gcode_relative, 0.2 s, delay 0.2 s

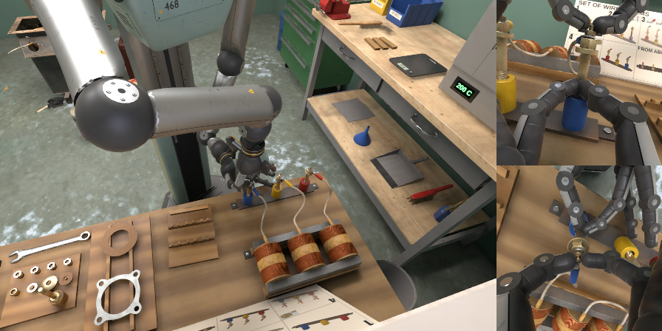R 394 -42 120, -4 0 -100, -12 99 0, 4, tips 0 -12 129, 23 90 139, 0 10 130, -23 89 140. L 375 -35 62, 94 -28 19, -30 -95 10, 0, tips 0 7 144, 23 -96 134, 0 -6 148, -23 -95 135. Base. Camera 728 -372 762, -46 44 -77, 67 74 3

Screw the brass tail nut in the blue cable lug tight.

T1 G91 G1 X-0.1 Y0.1 Z0.6 A0.7 B0.0 C14.0 S8.7
T1 M100 (index) 0.0 1.0 0.1
T1 M100 (middle) 0.0 1.0 -0.4
T1 M100 (ring) 0.0 1.0 -1.3
T2 G91 G1 X0.0 Y0.0 Z0.0 A0.0 B0.0 C0.0 S0.3
